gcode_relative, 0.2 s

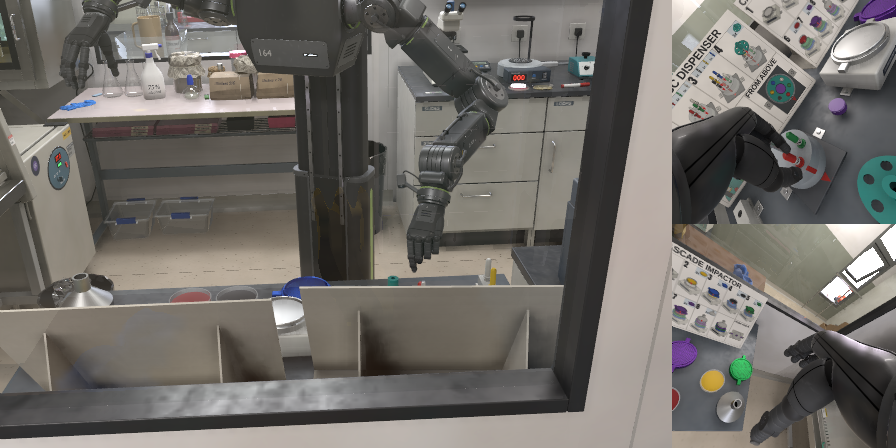R 531 -203 464, 0 0 -100, 100 0 0, 81, tips 13 -10 103, 18 89 104, 3 90 105, -11 90 102, -24 88 86. L 403 395 109, 0 -1 -100, -100 0 0, 11, tips 13 -23 105, 13 -56 106, 6 -37 57, -9 -34 51, -18 -33 46. Base. Camera 1489 696 718, -83 -36 -42, -39 92 -3

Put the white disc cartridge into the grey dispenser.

T1 G91 G1 X-0.5 Y0.0 Z0.2
T2 G91 G1 X-44.2 Y20.7 Z-4.4 A0.0 B0.0 C0.0 S10.6
T2 M100 (index) -1.0 0.1 -1.0
T2 M100 (middle) 0.0 0.0 5.5
T2 M100 (ring) 0.0 -0.4 1.2
T2 M100 (little) -0.8 -0.2 3.1
